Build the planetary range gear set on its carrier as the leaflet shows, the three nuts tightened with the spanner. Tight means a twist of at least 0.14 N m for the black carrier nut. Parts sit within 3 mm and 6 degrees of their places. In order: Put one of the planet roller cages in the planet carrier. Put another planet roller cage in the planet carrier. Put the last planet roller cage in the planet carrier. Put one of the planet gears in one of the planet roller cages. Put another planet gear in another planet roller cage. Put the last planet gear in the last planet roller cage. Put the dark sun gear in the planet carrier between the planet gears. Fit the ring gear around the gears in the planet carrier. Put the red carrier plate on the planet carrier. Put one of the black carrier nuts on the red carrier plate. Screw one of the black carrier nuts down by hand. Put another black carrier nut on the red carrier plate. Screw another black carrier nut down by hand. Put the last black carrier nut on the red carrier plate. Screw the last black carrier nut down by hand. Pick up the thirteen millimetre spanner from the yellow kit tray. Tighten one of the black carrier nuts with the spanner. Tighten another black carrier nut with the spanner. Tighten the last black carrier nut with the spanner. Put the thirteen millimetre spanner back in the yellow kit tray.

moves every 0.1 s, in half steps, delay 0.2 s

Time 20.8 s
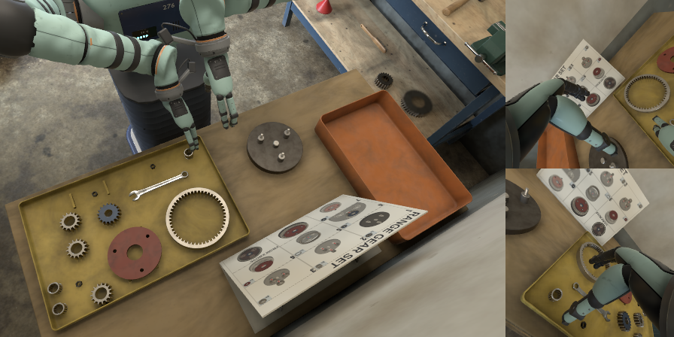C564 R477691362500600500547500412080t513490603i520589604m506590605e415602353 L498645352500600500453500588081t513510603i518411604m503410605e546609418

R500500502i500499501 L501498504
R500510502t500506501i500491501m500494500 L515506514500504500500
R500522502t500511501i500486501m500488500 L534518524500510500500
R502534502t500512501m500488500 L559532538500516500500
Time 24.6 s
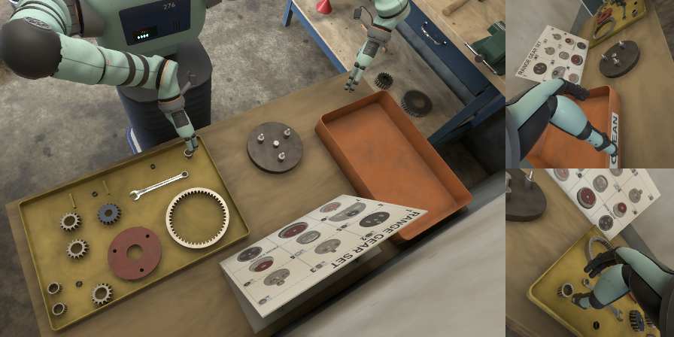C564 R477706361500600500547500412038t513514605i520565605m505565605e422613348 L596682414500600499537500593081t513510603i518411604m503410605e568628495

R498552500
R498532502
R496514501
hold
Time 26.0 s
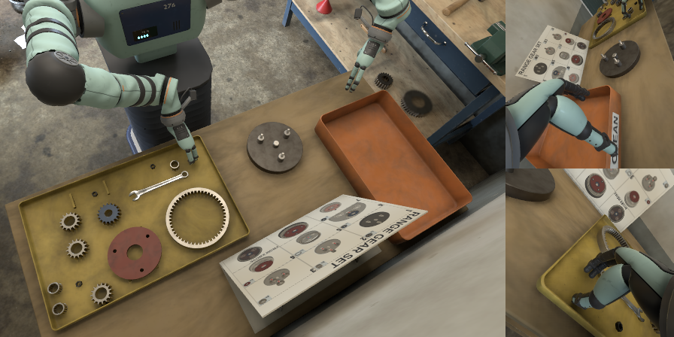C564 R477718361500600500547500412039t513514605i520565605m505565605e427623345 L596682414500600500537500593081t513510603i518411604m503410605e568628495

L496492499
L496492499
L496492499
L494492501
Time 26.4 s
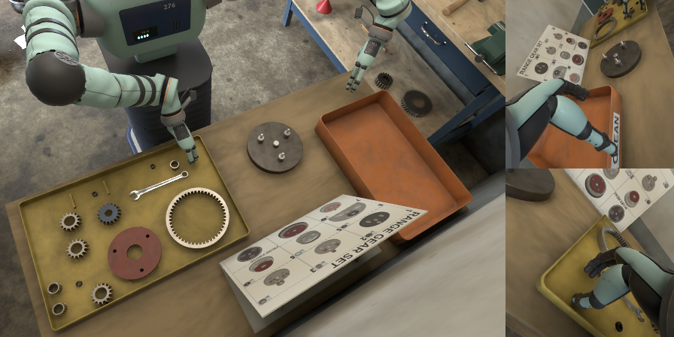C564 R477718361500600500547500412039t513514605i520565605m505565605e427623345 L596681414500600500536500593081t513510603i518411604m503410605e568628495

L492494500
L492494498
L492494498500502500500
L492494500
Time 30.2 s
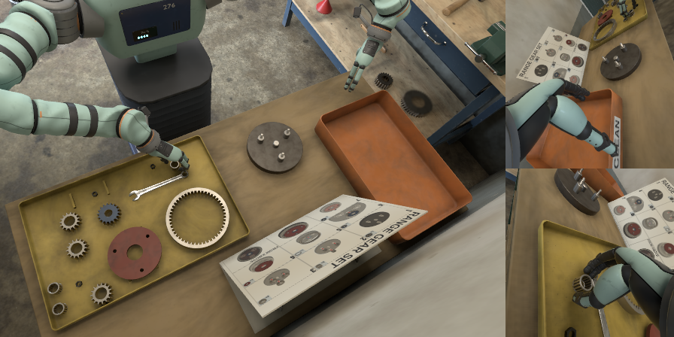C564 R468718351500600500596500471035t512516604i520563605m505563605e388632337 L594680413500600500537500593081t513510603i518411604m503410605e568628495

hold
Rt500503500i500498500m500497500
Rt500505500i500496500m500495500
Ri500496500m500495500
Rt500504500i500496500m500495500
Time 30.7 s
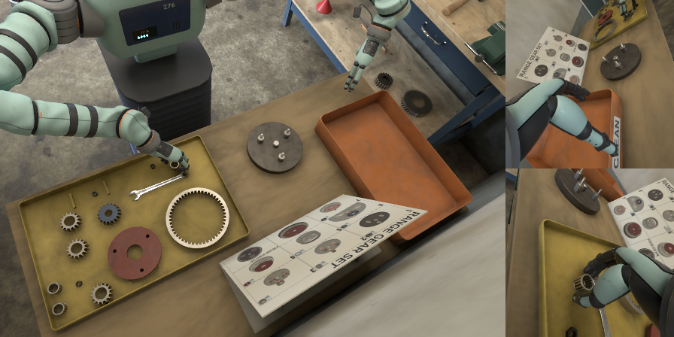C564 R468718351500600500596500471031t513518604i520561605m505561605e388632337 L595680413500600500537500593081t513510603i518411604m503410605e568628495

Rt500504500i500496500m500495500
Rt500504500i500496500m500495500
Rt500499500i500496500m500499500
Rt500499500i500496500
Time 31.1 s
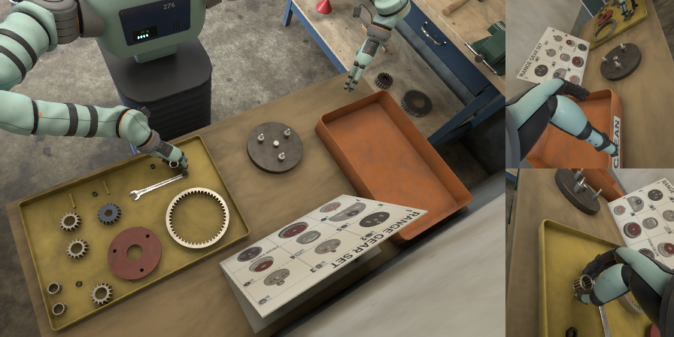C564 R468718351500600500596500471022t513521605i520556605m506556606e388632337 L594680413500600500537500593081t513510603i518411604m503410605e568628495

Rt500502499i500501500m500498499
Rt501510498i500499499m500495498
Rt501514497i500497499m500493498
Ri499495499
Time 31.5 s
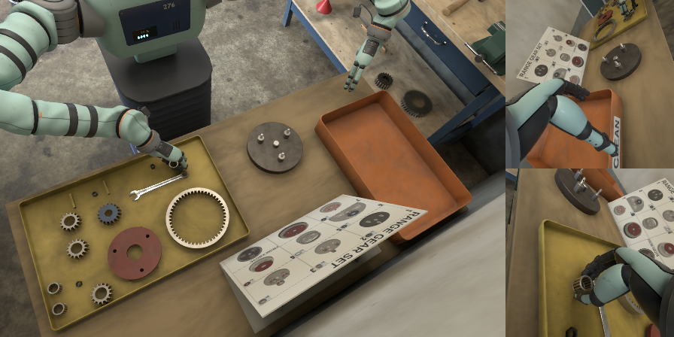C564 R468718351500600500596500471021t513521604i520555605m506555605e388632337 L594680413500600500537500593081t513510603i518411604m503410605e568628495

hold
Rm499493497e488522497
R498498502e470550495
Re462568497
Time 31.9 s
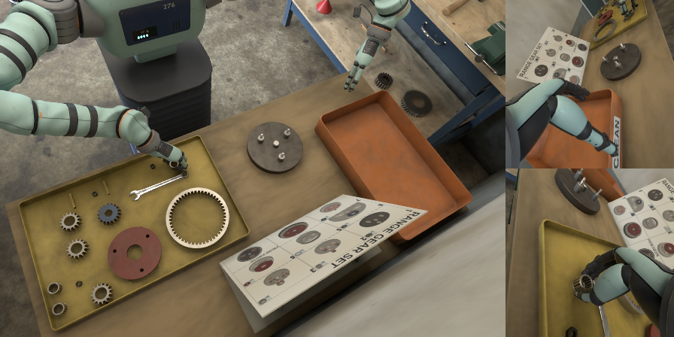C564 R468718351500600500596500471020t513523604i520555605m506555606e387634337 L595680413500600500537500593081t513510603i518411604m503410605e568628495

Rt501513496i500494498m500493497e463572500
Rt501514496e467574503
Rm500492497e472578506
Rt500516495i499493498e475578511
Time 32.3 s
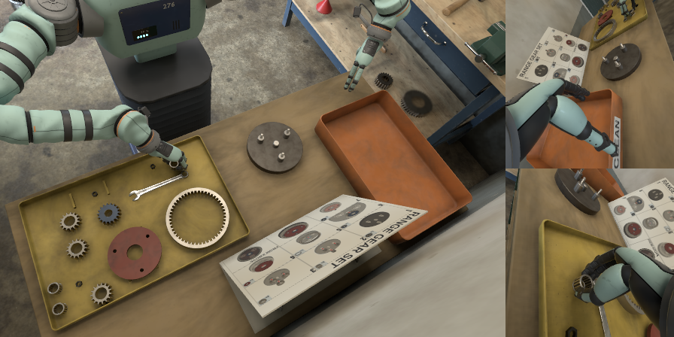C564 R468718351500600500596501471019t513523604i520555605m505555605e379649337 L594680413500600500537500593081t513510603i518411604m503410605e568628495

Re478584516
R498496502500500500500e484580517
R498480502e491542510
R498456502
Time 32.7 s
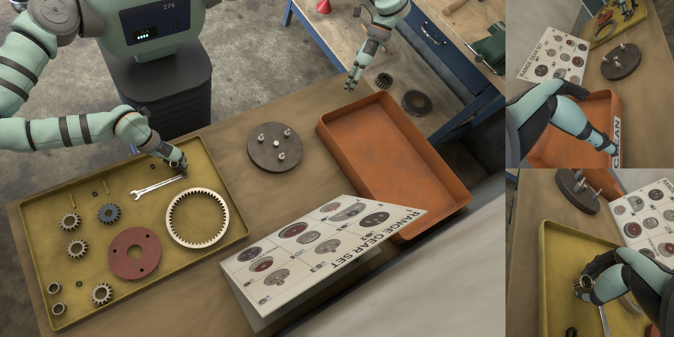C564 R468718351499600501596501472019t513523604i520554605m505555605e374666340 L594680413500600500537500593081t513510603i518411604m503410605e568628495

R502426502
R509404504500502500500
R544414516500508500500
R577442530500514500500
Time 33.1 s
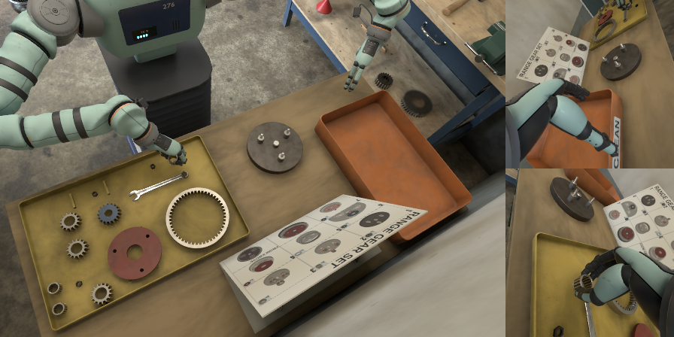C564 R469703351500600500596501471019t513523604i520554605m505555605e375659339 L594680413500600500537500593081t513510603i518411604m503410605e568628495

R600470537500518500500
R610488539500520498500
R611496542498522498500
R611498544498522498500
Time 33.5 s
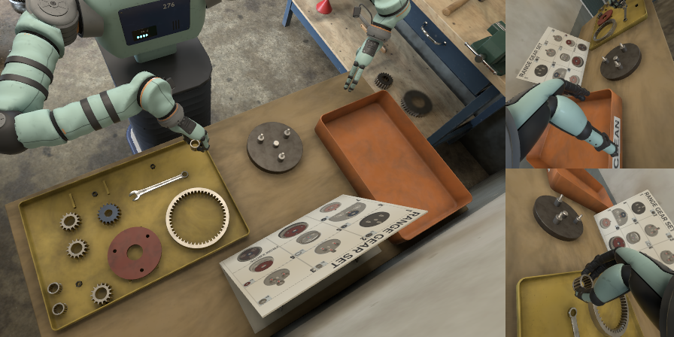C564 R490696358499600501591501459019t513523604i520554605m505555605e401655335 L595680413500600500537500593081t513510603i518411604m503410605e568628495

R611498544498520498500
R611500544498520498500
R610502541498520498500
R610502541500520498500
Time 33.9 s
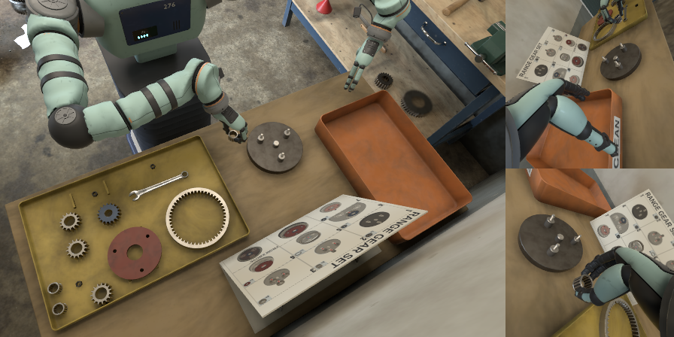C564 R515696368499600500583501445019t513523604i520554605m505555605e431653342 L594680413500600500537500593081t513510603i518411604m503410605e568628495

R608502541500520498500e605490579
R604502538499520496500e597490588
R591502533497518495500e580494588
R572504527499514496500e563488582
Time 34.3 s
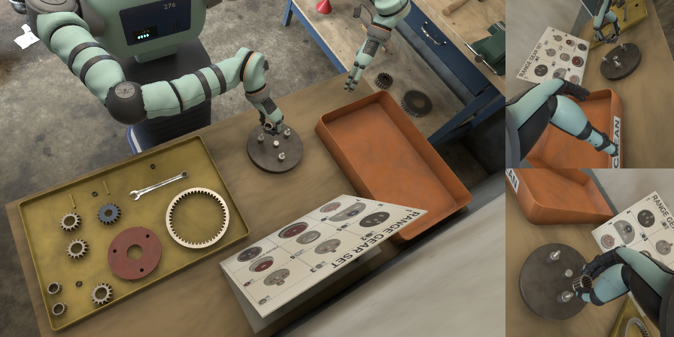C564 R540697377498600501574502432019t513523604i520554605m505555605e455650359 L595680413500600500537500593081t513510603i518411604m503410605e568628495

R545510517499508496500e540488558
R519518506e522508532
R504514501e508518512
hold
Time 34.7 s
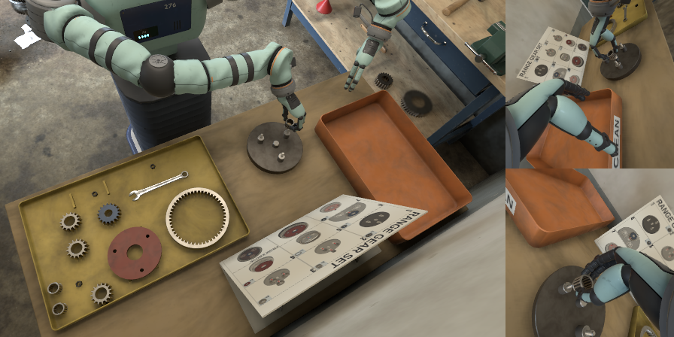C564 R551701381499600501569501427019t513523604i520554605m505555605e464649372 L595680413500600500537500593081t513510603i518411604m503410605e568628495

hold
hold
R498508502498500500500
R498520500496500499500e506504510
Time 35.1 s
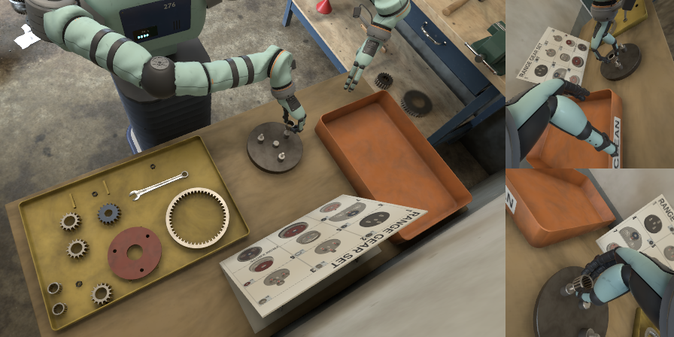C564 R551701381500600500569500427019t513523604i520554605m505555605e464650372 L594680413500600500537500593081t513510603i518411604m503410605e568628495

R498524500
R496524499
R496522499
R496518501
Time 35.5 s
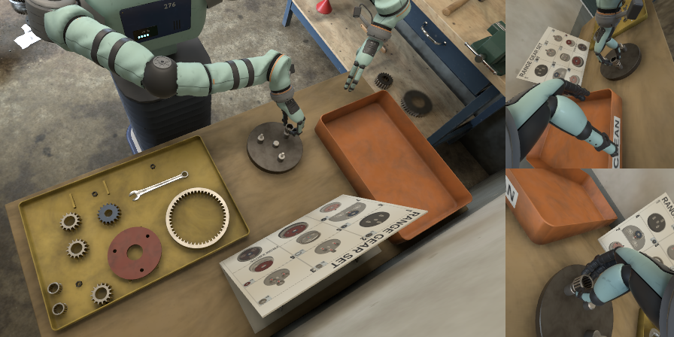C564 R552707381500600499569499428019t513523604i520554605m505555605e465652373 L595680413500600500537500593081t513510603i518411604m503410605e568628495

R496516501
R498516502
R498516502t502515496i498493498m500491497e503522507
R496514501
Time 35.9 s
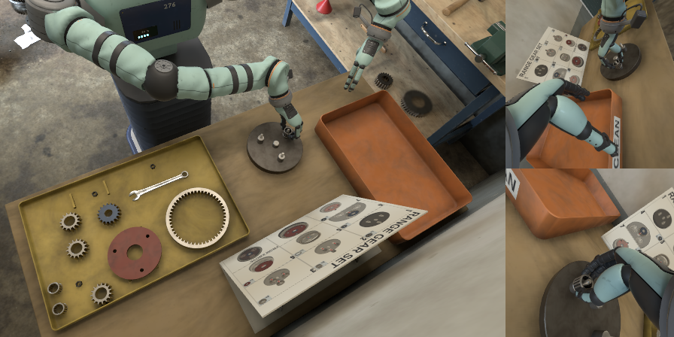C564 R552712381500600499569499427019t512523604i520554605m505555605e465655374 L594680413500600500537500593081t513510603i518411604m503410605e568628495

hold
hold
hold
hold
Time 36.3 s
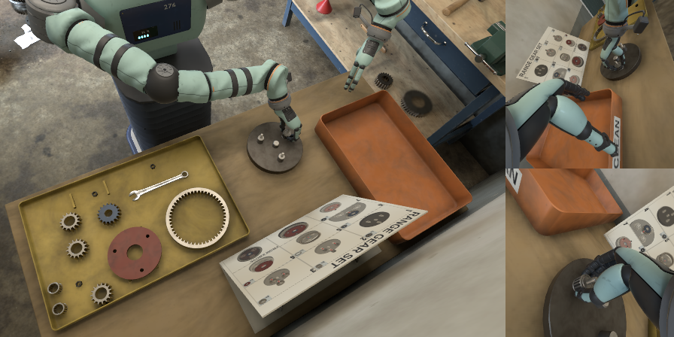C564 R552714380500600499569499427019t513523604i519555605m506555605e465657374 L594680413500600500537500593081t513510603i518411604m503410605e568628495

R498498502
Rt500508498i500496499m500496498
Rt500501500i500501500m500500501
Rt500499500m500501500e503492505
Rt500498500i500502500m500501500
Rt500498500i500502500m500502499
R496496501t500498500i500503500m500503500
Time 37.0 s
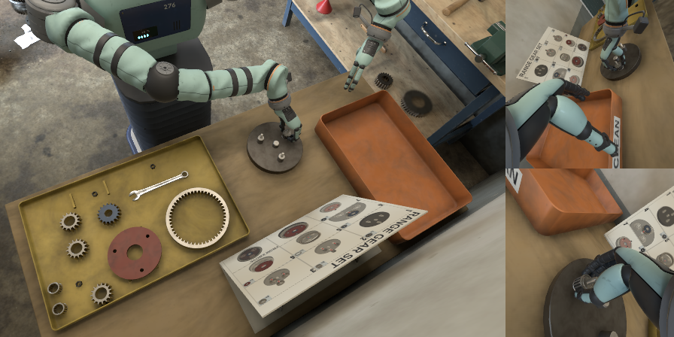C564 R552714381500600499569499428023t513521605i520556605m506556606e465656374 L594680413500600500537500593081t513510603i518411604m503410605e568628495

Rt500495500i500505500m500508500
Ri500505500m500506500
hold
hold
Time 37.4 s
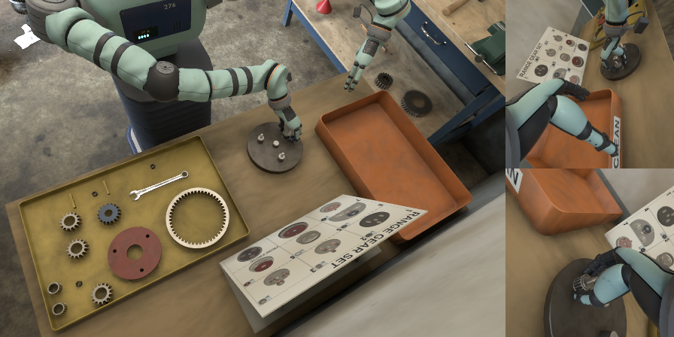C564 R551714381500600499569499427032t513517605i520561605m506563606e465656374 L594680413500600500537500593081t513510603i518411604m503410605e568628495

hold
Rm500499500
R498484502e505486505
R498464502e503480503
R491438496e494476488
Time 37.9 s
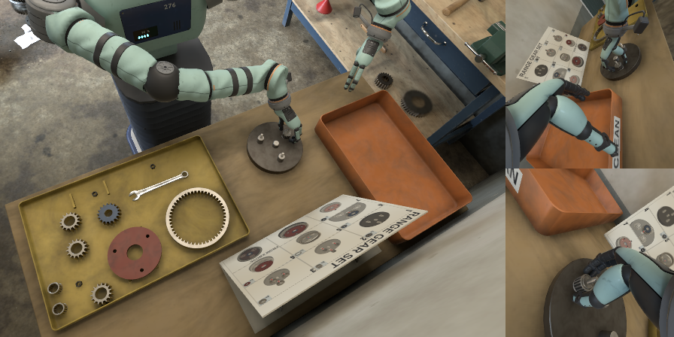C564 R552713381500600499569499427035t513515605i520563605m506563606e465654374 L594680413500600500537500593081t513510603i518411604m503410605e568628495

R482414490502500500500e489460477
R459420472502498500500
R428452447
R407480430502496500500
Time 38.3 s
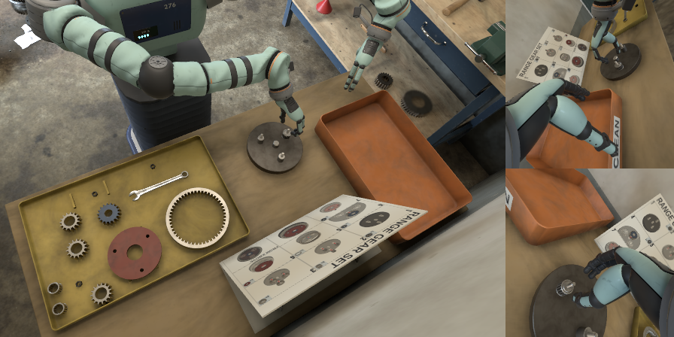C564 R548698378500600499569499428035t513515605i520563605m506563606e461646367 L595680413500600500537501593081t513510603i518411604m503410605e568628495

R400494426502494502500
R400498426
R402498426500496502500
R402498426500494502500
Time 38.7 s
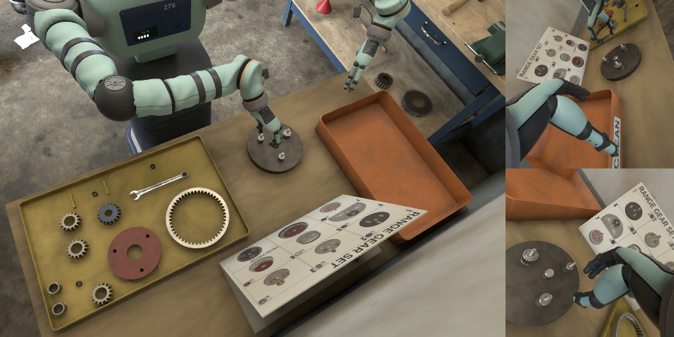C564 R527696361501600500571499430035t513515605i520563605m506563606e441644348 L594680412500600500537500593081t513510603i518411604m503410605e568628495

R402498426502494502500
R402498426502496502500
R400500426502496502500
R400500426500496502500
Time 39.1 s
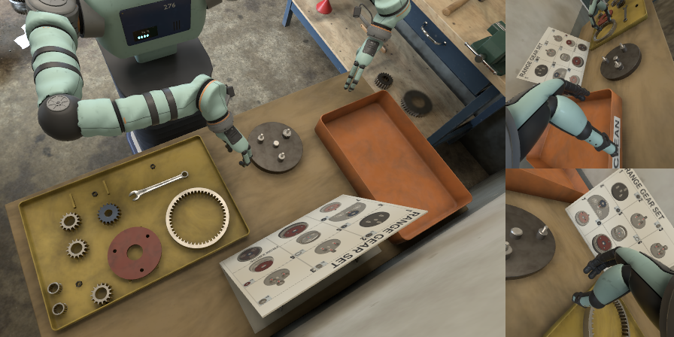C564 R506695345501600500574499433035t513515605i520563605m506563606e417645337 L594680413500600500537501593081t513510603i518411604m503410605e568628495

R402498426500496502500
R402498426502496502500
R402498426502496500500
R402500426500494500500
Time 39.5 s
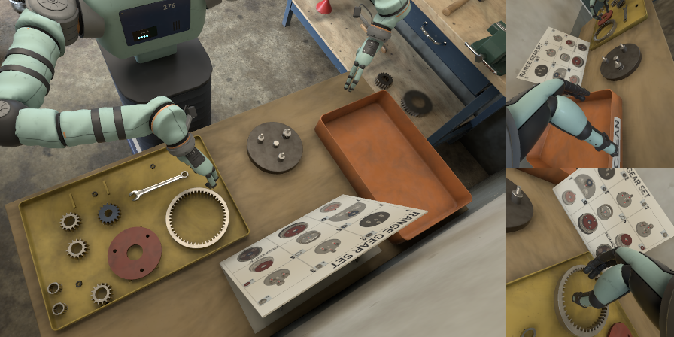C564 R485695328500600500577500436035t513515605i520563605m506563606e393646335 L594680413500600500537501593081t513510603i518411604m503410605e568628495

R404500427
R404500427500496502500e425486524
R404498427500494502500e433488526
R402498426500496500500e438496527
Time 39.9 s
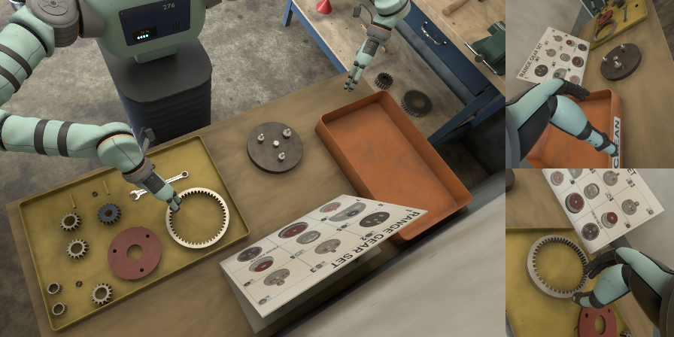C564 R464696312500600500579500439035t513515605i520563605m506563606e372645339 L594680413500600500537500593081t513510603i518411604m503410605e568628495

R402500426500496500500
R403500429500496500500
R403500429500496500500
R404500427500494502500
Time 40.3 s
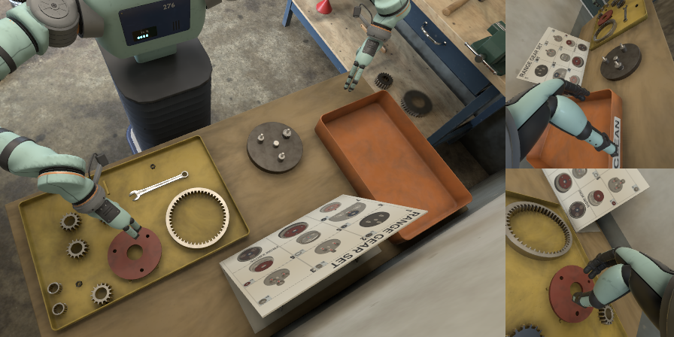C564 R443696295500600500581500441035t513515605i520563605m506563606e360644345 L594680413500600500537500593081t513510603i518411604m503410605e568628495

R406500427498494502500
R405500429498496500500
R407500432500496502500
R416500438500496502500
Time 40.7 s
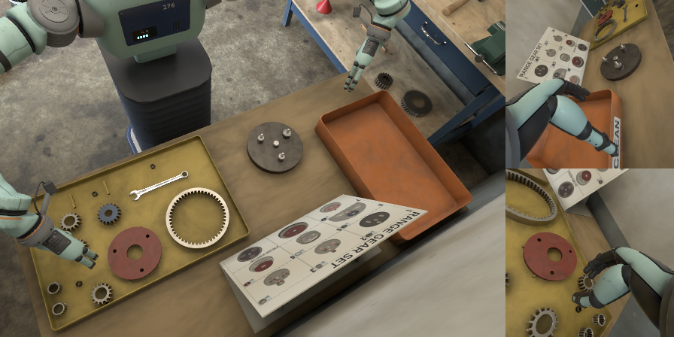C564 R422697279501600500583500444035t513515605i520563605m506563606e356646347 L594680413500600500537500593081t513510603i518411604m503410605e568628495

R430504447498496502500
R453510465
R475518482
R491516496
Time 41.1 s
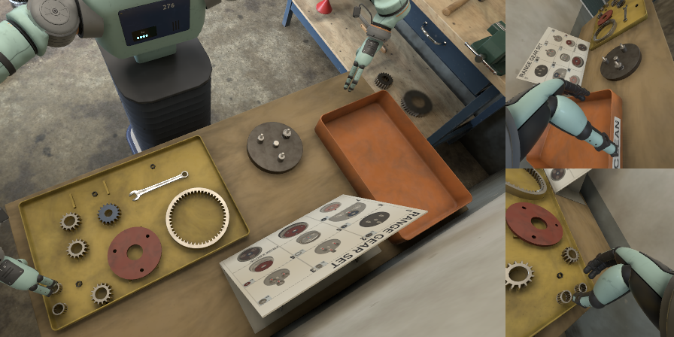C564 R407699267500600500585500447035t513515605i520563605m506563606e359651345 L594680413500600500537500593081t513510603i518411604m503410605e568628495

R498506502
R500500502
R500498502500500500500
hold
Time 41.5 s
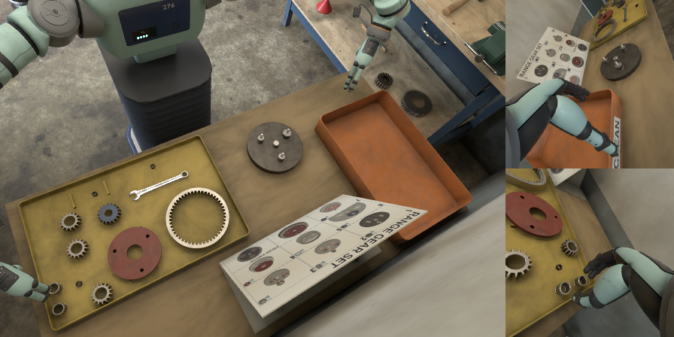C564 R405701266500600500585500447035t513515605i520563605m506563606e360652345 L594680413500600500537500593081t513510603i518411604m503410605e568628495

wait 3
R501496504
hold
R500496502
hold
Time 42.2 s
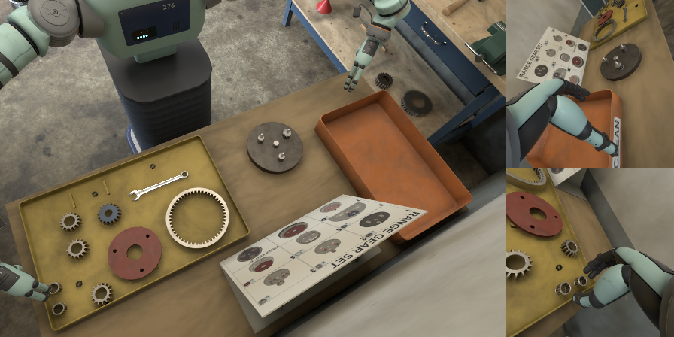C564 R406701266500600500585500447035t513515605i520563605m506563606e360652345 L594680413500600500537500593081t513510603i518411604m503410605e568628495

hold
R502518502
R504542501500498500500e512518494
R504558501e514526493
R504564501e513534495
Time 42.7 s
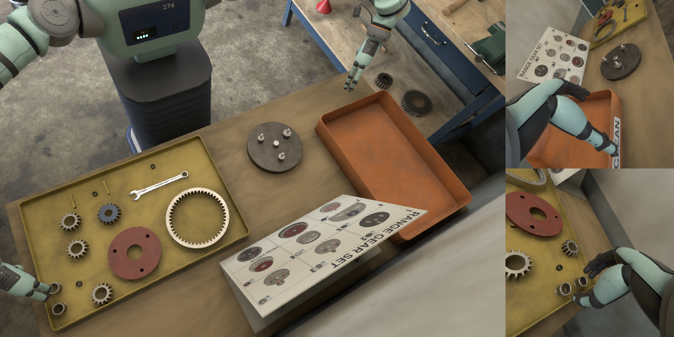C564 R406704266500600500585500447035t513515605i520563605m506563606e361654344 L594680413500600500537500593081t513510603i518411604m503410605e568628495

R500552500e513530497
R500534502e511520496
R499514504
R499502504
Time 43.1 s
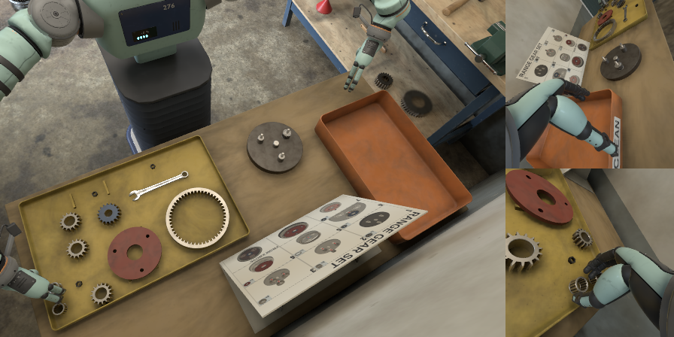C564 R407717266500600500585500448035t513515605i520563605m506563606e363660344 L594680412500600500537500593081t513510603i518411604m503410605e568628495

hold
hold
Rt500503500i500498500m500497500
Rt500505500i500496500m500494500
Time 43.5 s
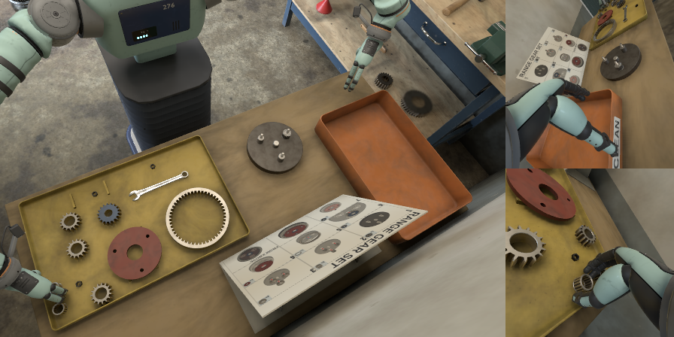C564 R407718266500600500585500447035t513515605i520563605m506563606e363660344 L594680413500600500537500593081t513510603i518411604m503410605e568628495

Rt500505500
Rt500505500i500496500m500494500
Rt500504500i500496500m500494500
Rt500504500i500496501m500494500
Rt500499500i500496500m500500499
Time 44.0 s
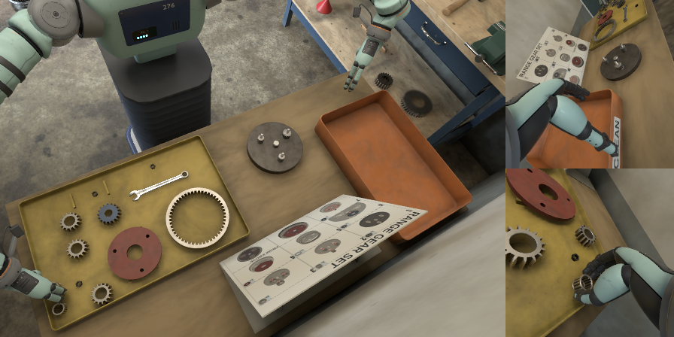C564 R407718266500600500585500448023t513521605i520558605m506556606e363660344 L594680413500600500537500593081t513510603i518411604m503410605e568628495

Ri500495500
Rt500502500i500498500m500498499
Rt500510498i500497499m499494499
Rt501515496i499496498m499492498
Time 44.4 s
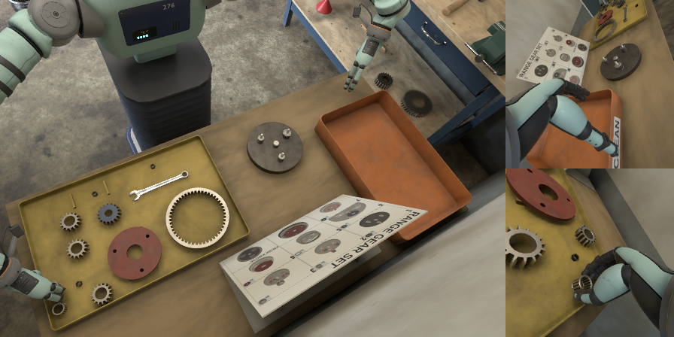C564 R407718266500600500585500447022t513519605i520554606m506555605e363660344 L594680413500600500537500593081t513510603i518411604m503410605e568628495

Rt501515496i499495498
R500494502i499494498m500493497
R500476502m500492497
R500452502
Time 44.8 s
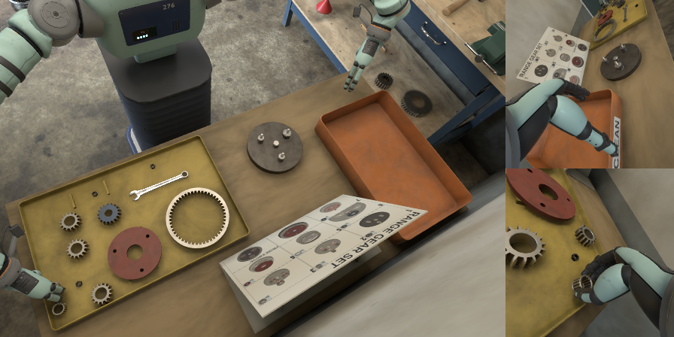C564 R407718266500600500585500447019t513522604i520554605m505554606e363660344 L594680413500600500537500593081t513510603i518411604m503410605e568628495

R501422504t501514496
R510402510
R540416530500502498500t501515496i499493498m500491497
R570442551500504498500t501517495i499492498m500491496
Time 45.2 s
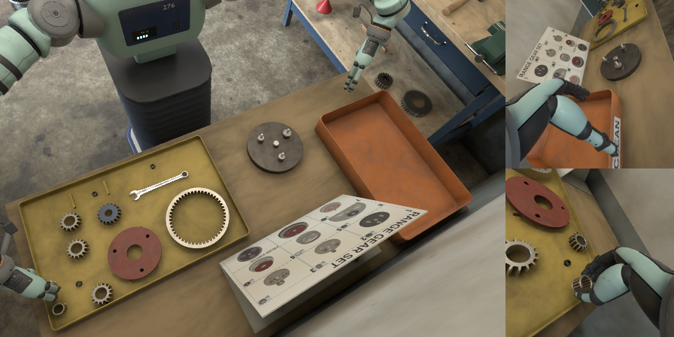C564 R407706266500600500585500447019t513522604i520554605m505554606e360653345 L594680413500600500537500593081t513510603i518411604m503410605e568628495

R588470563500504500500m500490496e495466505
R597490567500506500500m499490496
R599496568502506498500
R599498568502504498500
